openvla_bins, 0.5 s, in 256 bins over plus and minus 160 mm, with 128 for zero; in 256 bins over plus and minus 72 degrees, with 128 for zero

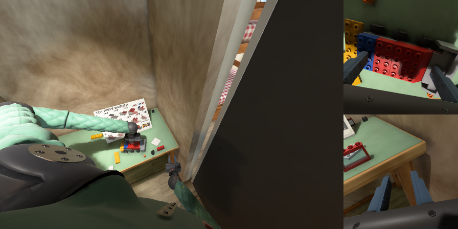R 3 356 942, -8 -44 90, 100 -1 8, 35. L -313 240 946, -15 70 70, 99 7 14, 110. Base. Head 25 45. Camera 913, 0 -70 -71

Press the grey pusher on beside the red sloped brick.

128 128 127 128 128 128 80 129 142 140 128 124 132 254 128 128 128 128 128
